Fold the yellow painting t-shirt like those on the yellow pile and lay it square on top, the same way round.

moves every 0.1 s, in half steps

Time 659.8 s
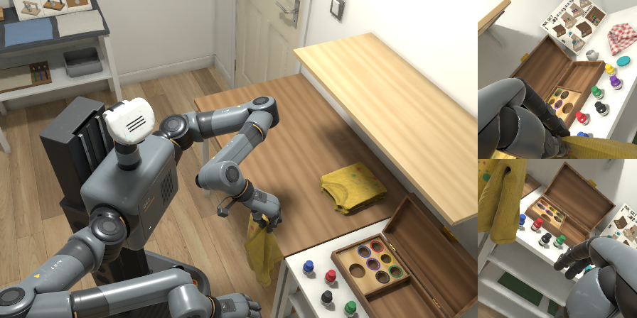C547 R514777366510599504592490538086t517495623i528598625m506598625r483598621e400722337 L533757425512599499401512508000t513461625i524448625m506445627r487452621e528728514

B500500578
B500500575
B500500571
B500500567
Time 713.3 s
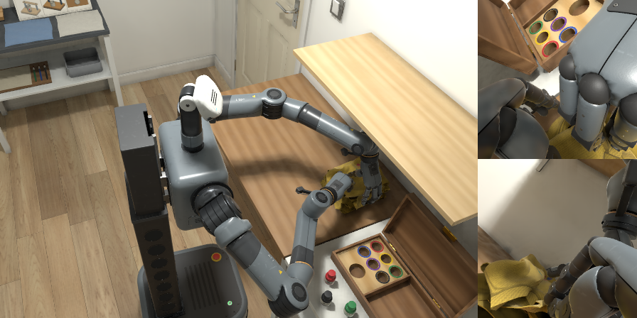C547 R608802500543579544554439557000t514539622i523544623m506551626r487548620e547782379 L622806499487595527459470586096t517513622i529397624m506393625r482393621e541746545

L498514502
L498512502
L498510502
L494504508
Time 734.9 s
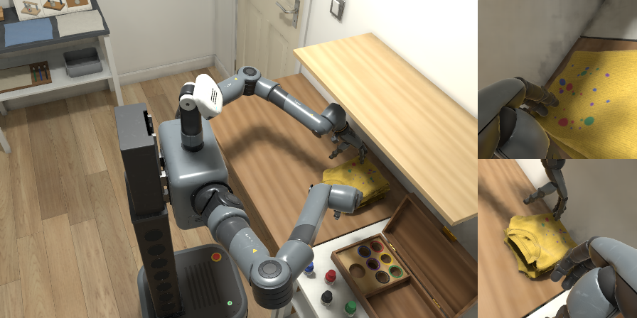C547 R597782458503600506555493583047t517515624i526578624m506578624r485578621e531728362 L618805537491600501400491502096t517512622i529394623m506393625r482392621e519750583

L510524506
L510520506
L508516506
L506514504
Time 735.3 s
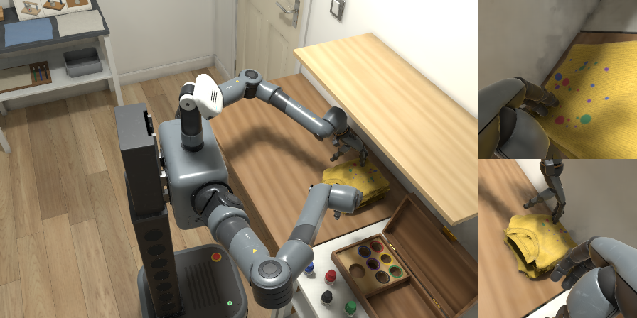C547 R597782458503600506555493583047t517515624i526578624m506578624r485578621e531728362 L620809539491600501400491501096t517512622i529394623m506393625r482392621e520752582

L506512504
L506508504
L502504502m500499500
hold
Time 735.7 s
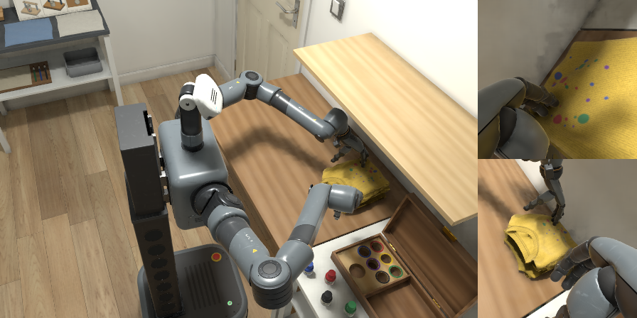C547 R597782458503600506555493583047t517515624i526578624m506578624r485578621e531728362 L621811539491600501400491502096t517512622i529394623m506394625r482393621e520753582

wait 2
Lm500498499
hold
Rt500495499i501506500m500506500r499506500 L500498500498500500500
R500500498t500489499i501511500m500511500r499511500 L502490500
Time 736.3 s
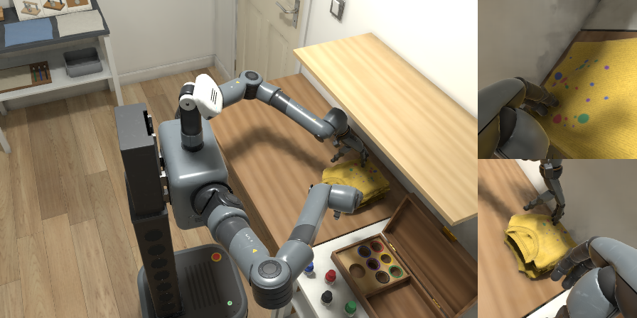C547 R597782458503600506555493583048t517514624i526579624m506579624r485579621e531728362 L621811539491600500400491502096t517512622i529394623m506393624r482393621e520753582

R500498498500502500500t500484500i501516500m500516500r499516500 L502482500
R500498498t500482500i502517500m500517500r499515500 L500472500
R498498496t500482498i502516499m500518500r498518500 L498466498m500500501e496480504
R498498496498502500500t500488498i501511499m500513500r499512500 L494462498m500501501e500474504
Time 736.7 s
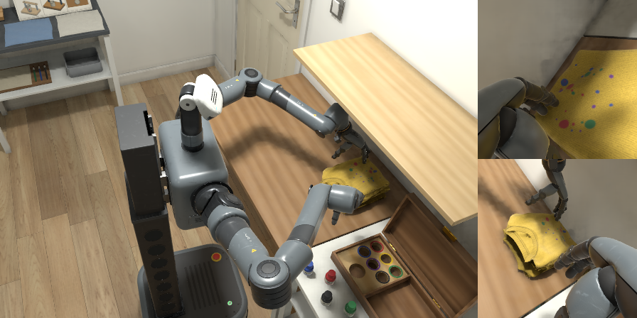C547 R597782458504600506556493582094t517491623i529602624m506603625r482602622e530728362 L621805539491600500400491502096t517512622i529394623m506392624r482393621e520751582

R498498496 L492468500
R498498496500502500500i500502500r500503500 L492478500500500498500m500501500
R498498496 L488486500
R496498496500502500500 L482488500498502498500
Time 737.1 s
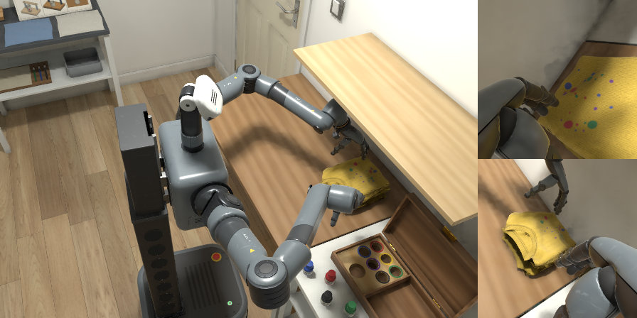C547 R597781457504600506558493581096t517487622i529604624m506607625r482607621e529728362 L618800539492600500400492502096t517512622i529394623m506393625r482393621e518748584

R496498496 L476488500498502496500
R498498496500504500500 L468488500500502494500
R498498496 L458488502
R498498494500502500500 L452488502500500496500
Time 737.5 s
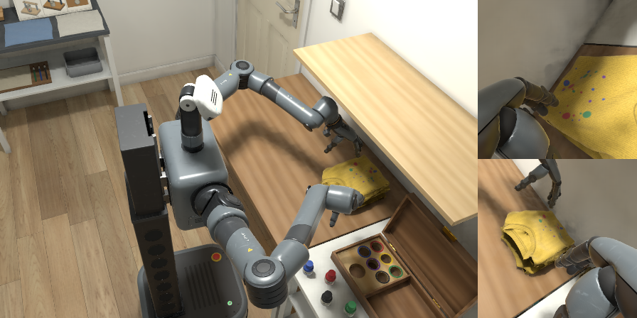C547 R596781456504600506559493580096t517487622i529604624m506607625r482607621e527727361 L611797539496600500400496503096t517513622i529394623m506393625r482393621e512747589

R498496494500502500500 L446490502498500494500
R496496496 L440490502498502494500
R496498496500502498500 L436488502500502496500
R498498496498504498500 L436490500500502496500
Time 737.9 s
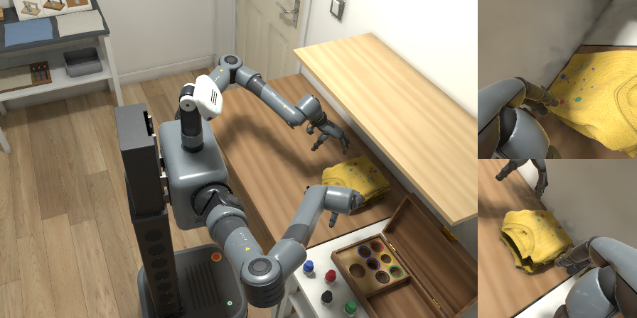C547 R596780455504600506560493579096t517487622i529604624m506607625r482607621e525725361 L599795540501600500400501504096t517513622i529394623m506393625r482393621e501746596

R498498496 L438490500498502496500
R498498496 L440490500498502496500e450480516
R498498496500502500500 L446490500
L452488500500500498500
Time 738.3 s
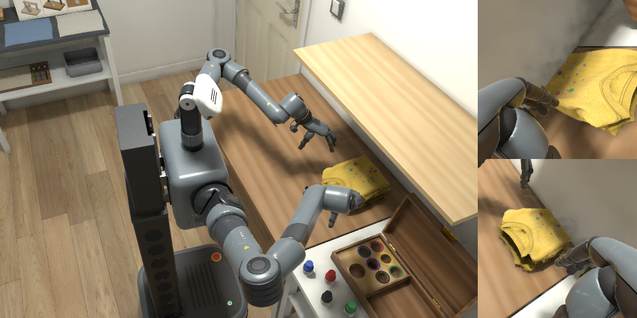C547 R595780454505600505562493578096t517487622i529604624m506607625r482607621e524724361 L585792540505600499400505505096t517513622i529394623m506393625r482393621e490742600

R500500496 L458490498500500498500
R500498496500502500500 L468490498500502498500
L480492498500502498500
L490498500
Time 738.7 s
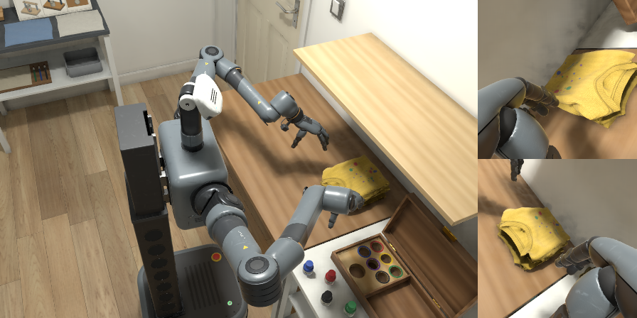C547 R595780453505600505563493578096t517487622i529604624m506607625r482607621e524723361 L579790539507600499400507506096t517513622i529394623m506393625r482393621e483740602

hold
hold
hold
hold
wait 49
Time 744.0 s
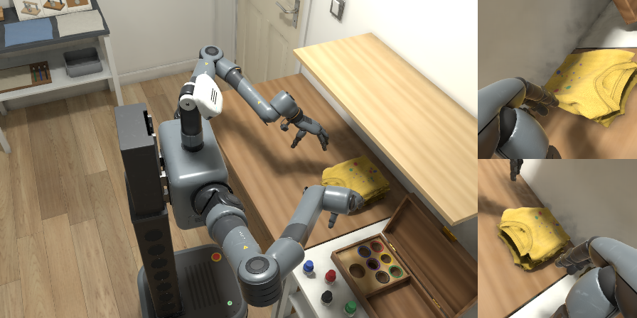C547 R595780453505600505563493578096t517487622i529604624m506607625r482607621e524723361 L579791539507600499400507505096t517513622i529394623m506393625r482393621e482740602

B496500500
B485500500
B470500500
B457500500
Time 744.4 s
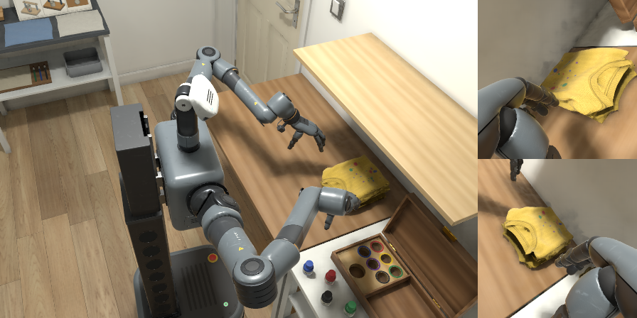C547 R590780452504600505563494578096t517487622i529604624m506607625r482607621e517723359 L574791538506600499400506505096t517513622i529394623m506393625r482393621e476740600

B449500500
B446500500
B449500500
B457500500
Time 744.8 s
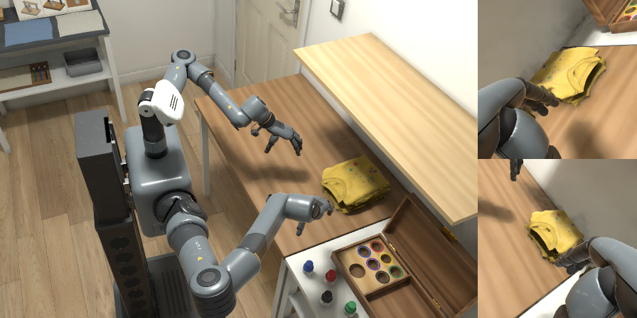C547 R567779445505600505563493578096t517487622i529604624m506607625r482607621e496723352 L550790531507600499400507506096t517513622i529394623m506393625r482393621e454740593

B470500500
B486500500
hold
hold
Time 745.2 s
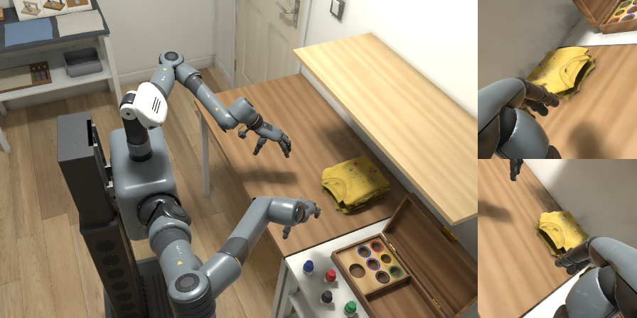C547 R559779442505600505563493578096t517487622i529604624m506607625r482607621e488723350 L543790528507600500400507505096t517513622i529394623m506393625r482393621e447740591

hold
hold
hold
hold
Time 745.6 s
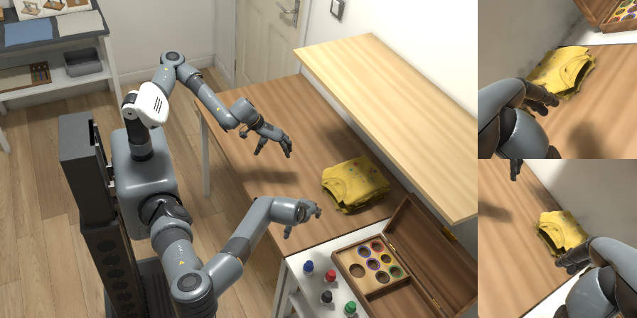C547 R559780442505600505563493578096t517487622i529604624m506607625r482607621e488723350 L543790528507600499400507505096t517513622i529394623m506393625r482393621e447740591

hold
hold
hold
hold
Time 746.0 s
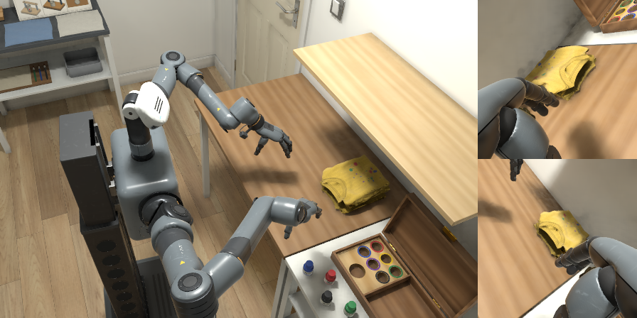C547 R560780442505600505563493578096t517487622i529604624m506607625r482607621e488723350 L543791528507600499400507505096t517513622i529394623m506393625r482393621e447740591

hold
hold
hold
hold
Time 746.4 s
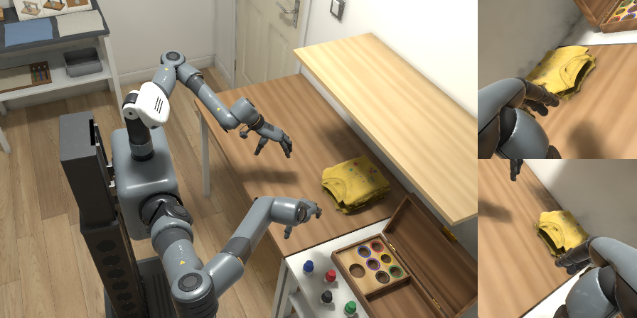C547 R560780442505600505563493578096t517487622i529604624m506607625r482607621e488723350 L543791528507600499400507505096t517513622i529394623m506393625r482393621e447740591

hold
hold
hold
hold
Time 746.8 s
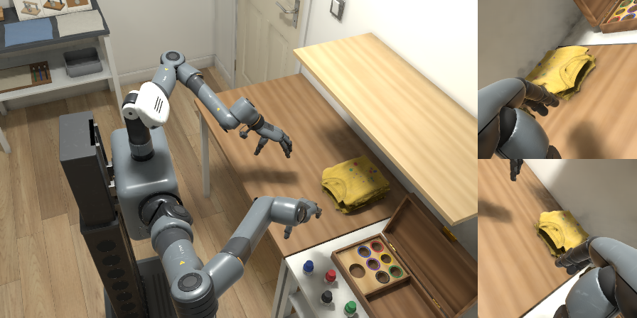C547 R560780442505600505563493578096t517487622i529604624m506607625r482607621e488723350 L543791528507600499400507505096t517513622i529394623m506393625r482393621e447740591

done
